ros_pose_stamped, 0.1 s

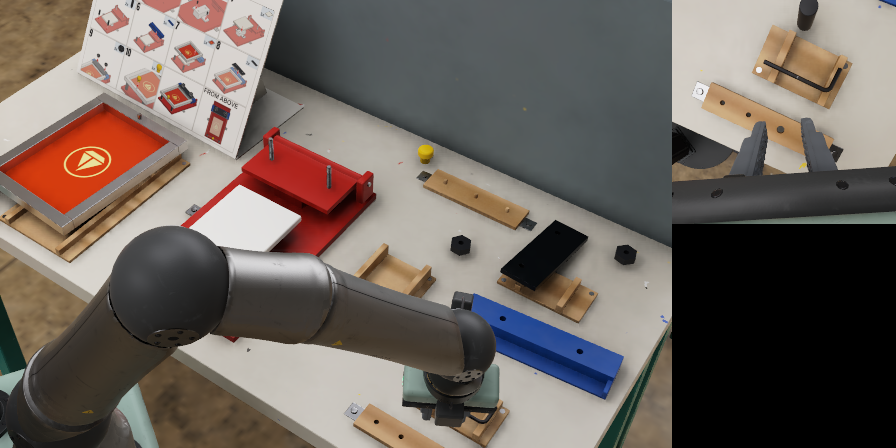R 488 -109 92, 13 23 -96, 88 -47 0, 32. Base. Camera 94 -682 1121, 27 65 -71, 92 -39 0
pose: {position: {x: 0.4884, y: -0.1091, z: 0.0921}, orientation: {x: -0.850, y: -0.509, z: -0.115, w: 0.067}}
gripper: {position: 0.0323}
base: {forward: 0.0000, left: 0.0000, turn_left: 0.000}

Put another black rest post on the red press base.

pose: {position: {x: 0.4882, y: -0.1088, z: 0.0923}, orientation: {x: -0.850, y: -0.509, z: -0.115, w: 0.067}}
base: {forward: 0.0127, left: -0.0192, turn_left: 0.002}
